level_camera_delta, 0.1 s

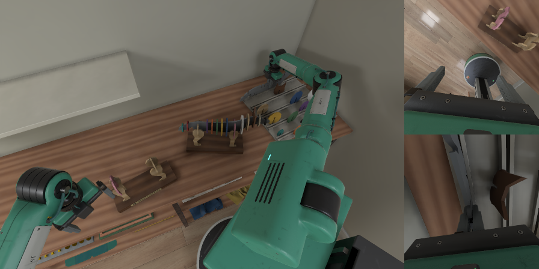R 385 939 981, 0 100 0, 45 0 -89, 6. L -335 614 149, 1 100 0, 62 0 78, 110. Base. Camera 994, -3 83 55, 100 4 0

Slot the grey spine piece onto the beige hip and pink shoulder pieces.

R499481500500500500494 L500500500500500500500 B500500500
